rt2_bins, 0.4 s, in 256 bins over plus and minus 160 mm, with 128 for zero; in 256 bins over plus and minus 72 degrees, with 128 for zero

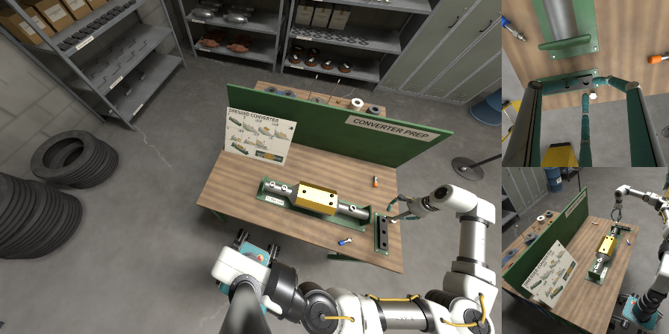R 545 -555 120, -1 1 -100, 83 -56 -1, 33, tips 0 -23 200, 20 11 200, -20 12 200. Base. Camera 97 15 990, 41 19 -89, 41 -91 -1

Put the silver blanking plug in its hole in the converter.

0 140 85 101 128 127 122 206 128 128 128 128 128 128 128 128 128 128 128 128
